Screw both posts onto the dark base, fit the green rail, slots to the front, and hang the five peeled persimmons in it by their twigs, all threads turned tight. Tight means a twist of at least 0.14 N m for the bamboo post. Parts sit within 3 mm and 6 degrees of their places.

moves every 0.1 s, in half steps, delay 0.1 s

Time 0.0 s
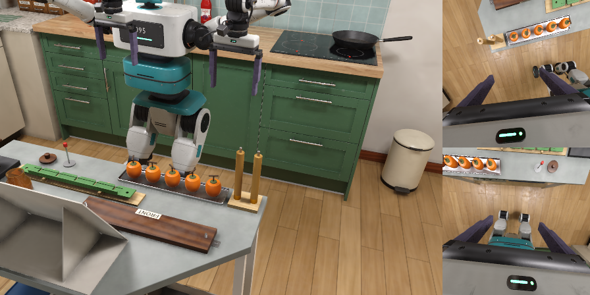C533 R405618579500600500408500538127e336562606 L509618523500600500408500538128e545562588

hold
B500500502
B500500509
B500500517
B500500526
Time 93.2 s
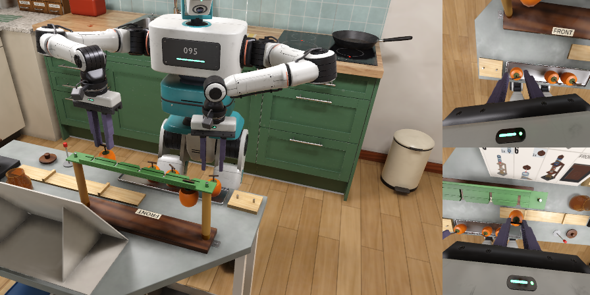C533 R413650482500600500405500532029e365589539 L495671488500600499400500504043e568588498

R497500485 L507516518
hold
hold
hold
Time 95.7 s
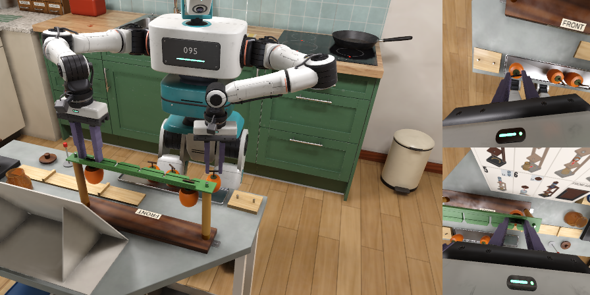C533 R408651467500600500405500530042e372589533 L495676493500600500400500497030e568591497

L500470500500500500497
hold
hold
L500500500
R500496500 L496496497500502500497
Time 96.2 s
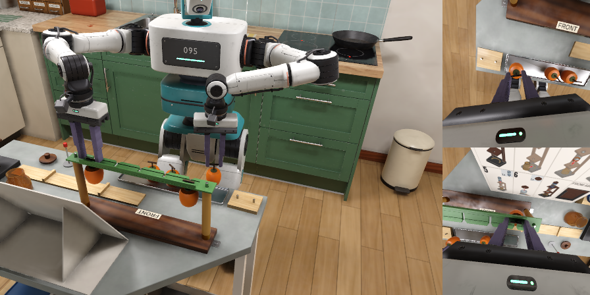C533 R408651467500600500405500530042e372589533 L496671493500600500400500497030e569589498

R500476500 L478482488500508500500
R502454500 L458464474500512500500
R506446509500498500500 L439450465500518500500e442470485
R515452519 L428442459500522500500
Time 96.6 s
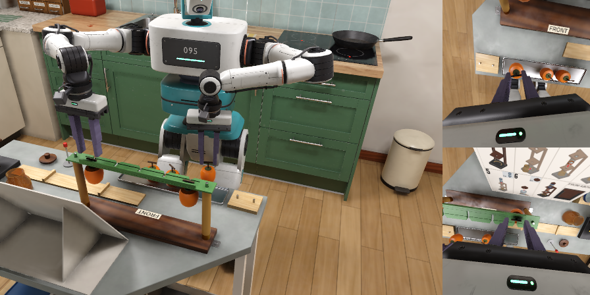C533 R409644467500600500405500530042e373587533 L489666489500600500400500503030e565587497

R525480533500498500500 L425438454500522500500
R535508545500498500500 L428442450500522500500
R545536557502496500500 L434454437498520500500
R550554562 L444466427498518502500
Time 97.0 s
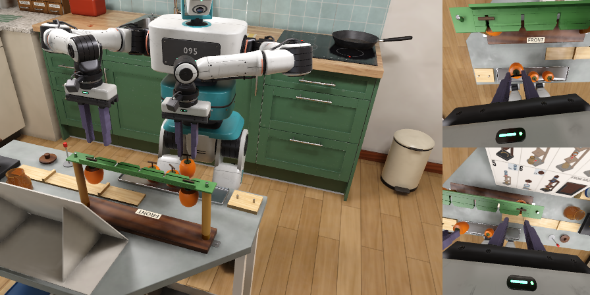C533 R415641475500600499404500528042e371585535 L473653479500600501402500520030e549582494

R552562564500496498500 L460482428500516502500
R552562564500496498500e489516506 L475494437500512500500
R552562564e496518499 L484498452
R552562564502496500500e501522494 L492500468
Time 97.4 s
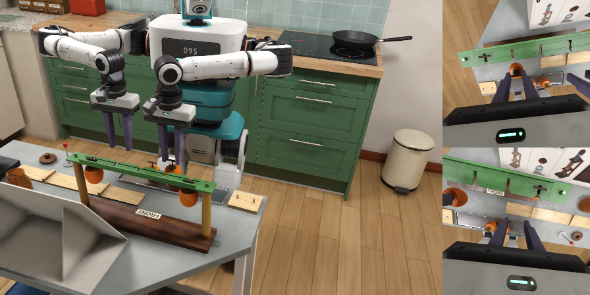C533 R426655489500600499403500526042e368589537 L465649464500600501405500531030e536583492

R552562564 L497502483
R550560562500496498500 L499502494498500502500
R547554555
R540548548500498500500
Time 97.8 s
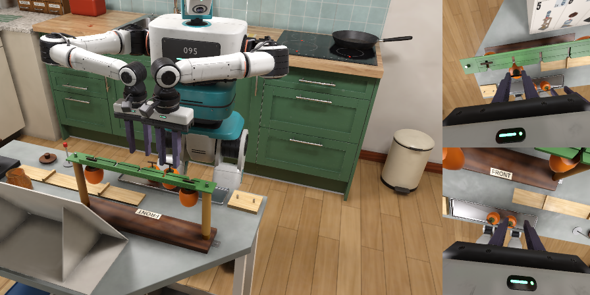C533 R437668503500600500403500523042e368594535 L465650461500600500405500531030e533583492

R528536536500498500500
R520524526
R510512514 L500498500
hold
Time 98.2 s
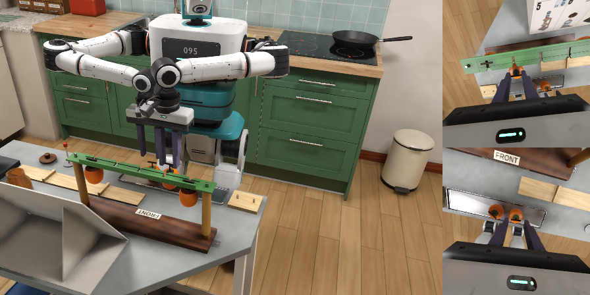C533 R442675510500600499402500522042e371598532 L465650461500600500405500531030e533583492

hold
hold
hold
R500516498500498500500 L496500487500498500500
R500532498500496500500 L492500474
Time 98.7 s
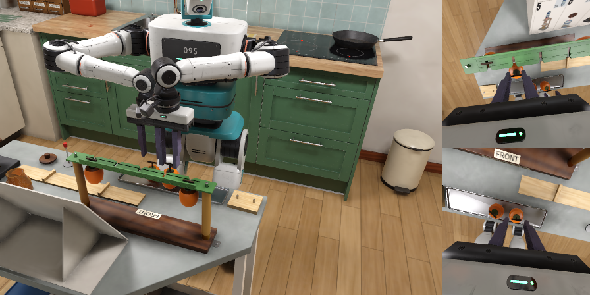C533 R443676510500600499402500522042e371599532 L465649461500600500405500530030e533583492

R498534498 L491500470
R500524500500498500497 L491500470
R500512500 L491498470
R500504500500500500500 L491500472
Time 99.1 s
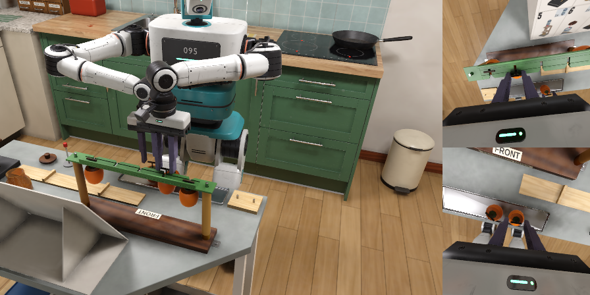C533 R443682510500600500402500520042e372602532 L463650454500600500405500530030e528584492

R500500500 L491504480
R500500500500500500497 L494508487500500500513
R500498500500500500497
hold
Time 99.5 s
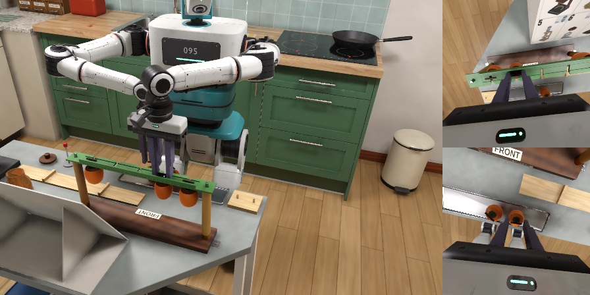C533 R442682510500600500402500520036e372602532 L461651450500600501404499530030e524586493

R500500500500500500497 L500498500498500500500
hold
R500500500500500500497
hold
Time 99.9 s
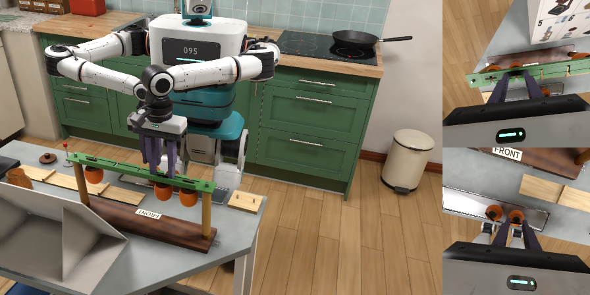C533 R442682510500600500402500520031e372602532 L461650450500600500405500530043e523586493

R500500500500500500497
hold
R500500500500500500497
R500496500500500500497
R500476500500500500497
R500456500500500500497
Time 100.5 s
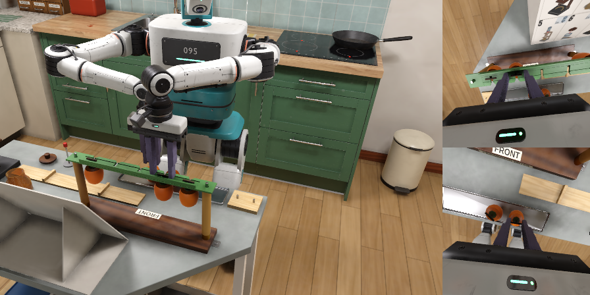C533 R442681510500600500402500520030e372602532 L461650450500600500404500530043e524586493

R500448500
R500452500500500500497
R500470500e500478502
R500490500
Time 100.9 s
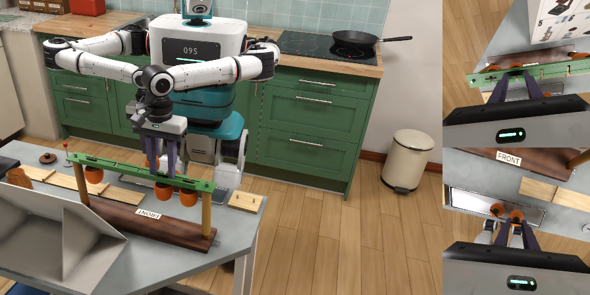C533 R442671510500600500402500520029e371597532 L461650450500600500404500530043e524586493

R500500500500500500497
hold
hold
hold
R493480481500502500500 L500476500500498500507
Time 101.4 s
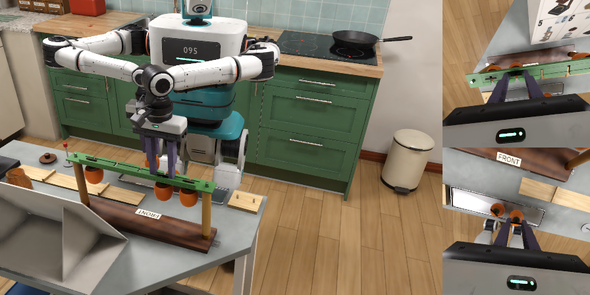C533 R442671510500600500402500520029e371596533 L461650450500600500404500530043e524586493

R485460461500506500500 L504450501500496500500
R479444445500506500500 L515436507500488500500
R476436439500506500500 L532436514500480500500
R475434433500508500500 L559450523500474500500
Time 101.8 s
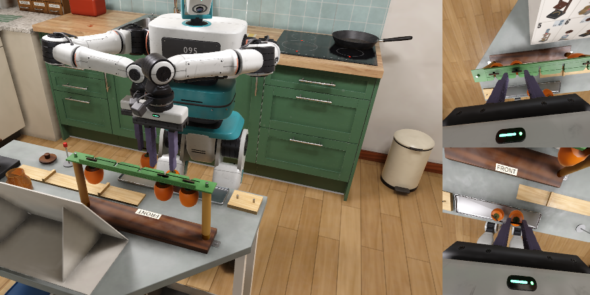C533 R440663503500600500403500523029e371593533 L463642451500600500403500525050e524582494

R474440428500508500500 L580468531502472500500
R475456424500506500500 L593484535502472500500e606480509
R473472422498506502500 L597496538500470500500e607484515
R476486431 L597502540502470500500
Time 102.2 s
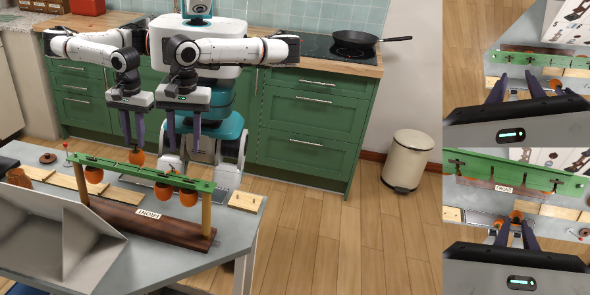C533 R434651487500600501404500528029e374588532 L478634457499600499400499505050e543576495

R482494442500502500500 L597504540502470498500
R487500457500502500500 L597504538502470498500
R491502472 L597506538502470498500
R496500487 L599506538502470498500
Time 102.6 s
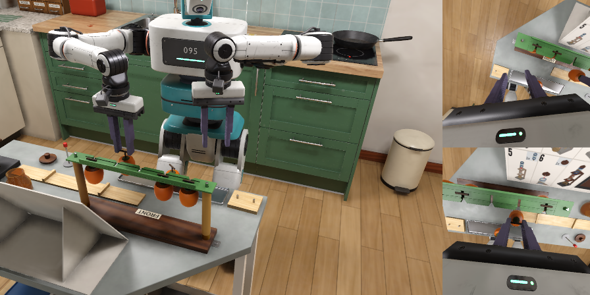C533 R430649474500600501405500531029e379588528 L499634465499600499402499483050e566576500

L597504538502470500500e587510550
L597504538502472500500
L595504537500472498500
L589504534500472498500
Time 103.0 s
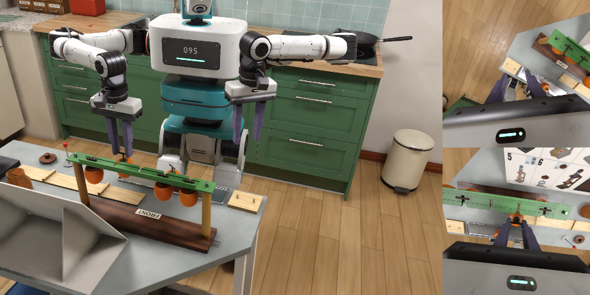C533 R430649473500600500405500531029e379588528 L520635474499600499408499461050e585579512

L581502533502474498500
L564502526502478498500
L545502518502484498500
R498500500 L525502510500492498500
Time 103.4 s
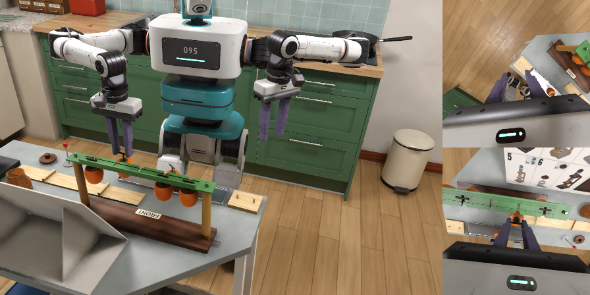C533 R430649473500600500405500531029e379588528 L538636481499600499417499444050e598585523

hold
L500500500500500500500
hold
R500500498
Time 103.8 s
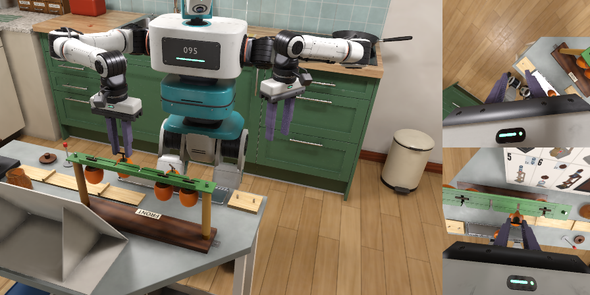C533 R429649473500600500405500531029e379588528 L541636482500600499419500441050e600586525

R496500487500498500500
R492500476
R491500470
R491500470
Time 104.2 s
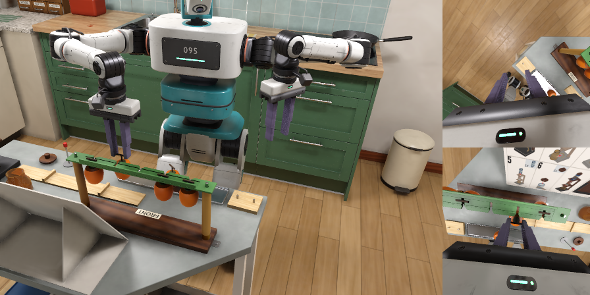C533 R428649470500600500405500530029e381589527 L541636482500600500419499441050e600586525

R489500470
R491500472
R494504479
R496506487498500500513
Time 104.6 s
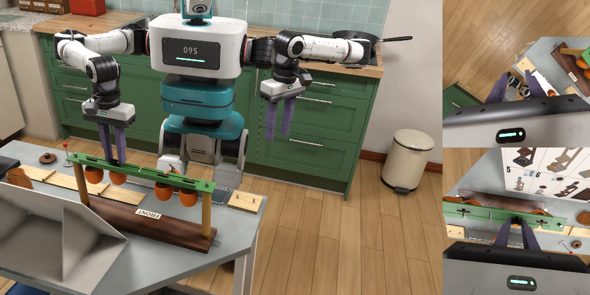C533 R426650463500600501405500530029e384589525 L541636482500600500419500441050e600586525

R497504493
hold
hold
hold
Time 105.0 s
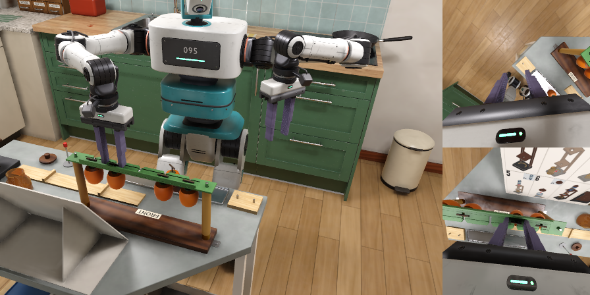C533 R426650462500600500405500530042e385590525 L541636482500600500419500441050e600586525

hold
R500476500
R502452502500502500500
R507444507500508500500
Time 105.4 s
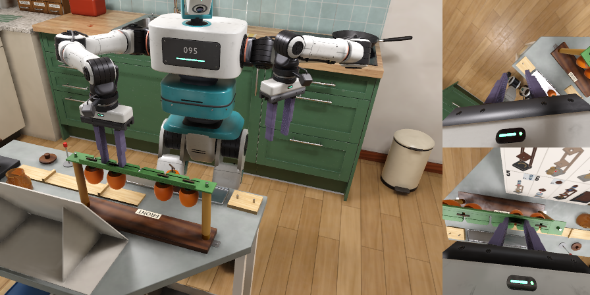C533 R426649461500600500405500530042e385589525 L541636482500600500419500441050e600586525

R515454517500512500500
R527480533502514500500
R536508547502516500500e486492510
R545536557500520500500
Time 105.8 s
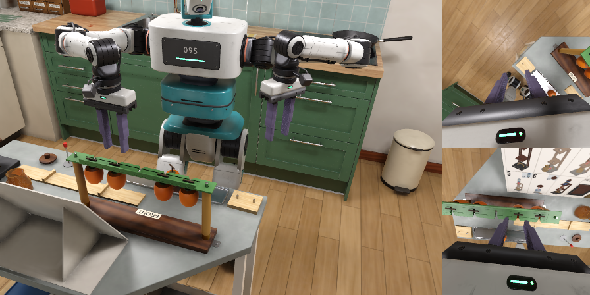C533 R429640465500600500407500537042e385584526 L541636482500600500419500441050e600586525

R550554562500522500500
R552562564500524500500
R552562562500524500500
R552564564502524498500
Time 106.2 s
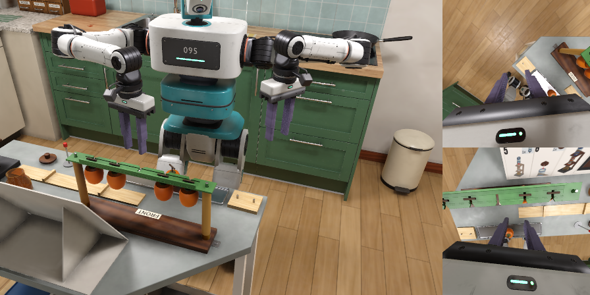C533 R439650479500600499414500552042e382586527 L541636482500600500419500441050e600586525

R552562564502524498500
R552562564500524498500
R552560562500524500500
R547554555502522500500
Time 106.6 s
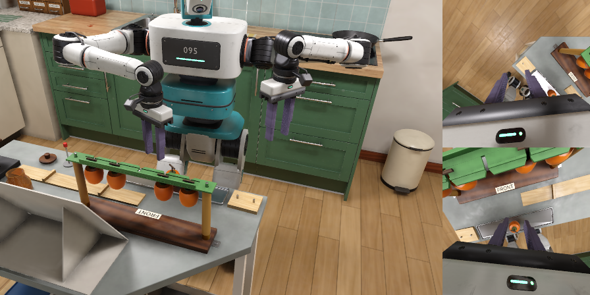C533 R451663493500600499425500566042e383591525 L541636482500600500419500441050e600586525

R538548547502518498500
R528536536500514498500
R520524524500510500500e511506494
R510510512e507498497
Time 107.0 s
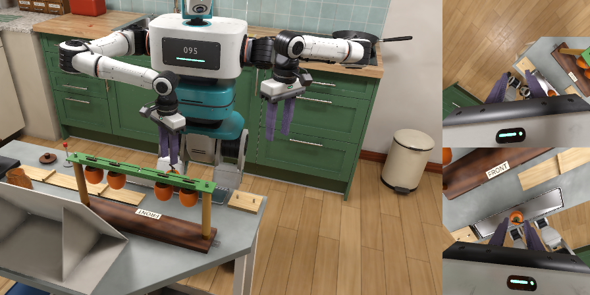C533 R459674503500600500435500576042e387596523 L541636482500600500419500441050e600586525

Re500498500
hold
hold
hold
